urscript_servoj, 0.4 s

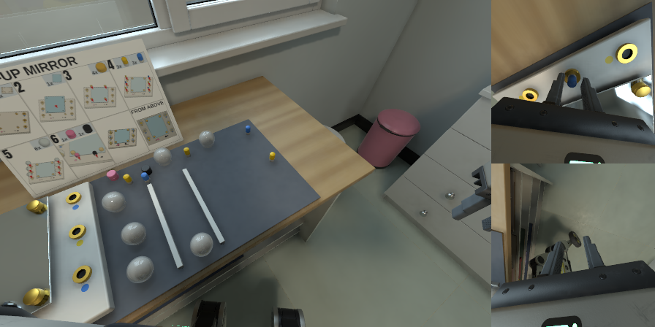R joints 98 94 -104 126 85 -85 55, 301 -384 155, 0 0 -100, -38 -92 0, 36. L joints 60 121 -106 91 -70 48 -134, 84 642 66, 0 0 -100, 100 -6 0, 30. Torso joints 402. Base. Head 5 52. Camera 115 6 508, 61 5 -79, 8 -100 0
servoj([1.7064, 1.6485, -1.8217, 2.2065, 1.4914, -1.4820, 0.9540]) # right
rq_move(172) # right
servoj([1.0396, 2.1161, -1.8580, 1.5903, -1.2268, 0.8440, -2.3341]) # left
rq_move(185) # left
set_torso([0.402])
set_base([0.000, 0.000, 0.0000])
set_head([0.0790, 0.9069])

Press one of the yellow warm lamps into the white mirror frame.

servoj([1.7060, 1.6477, -1.8218, 2.2056, 1.4916, -1.4819, 0.9539]) # right
servoj([0.9594, 2.1881, -1.7087, 1.7463, -1.2765, 0.8976, -2.2127]) # left
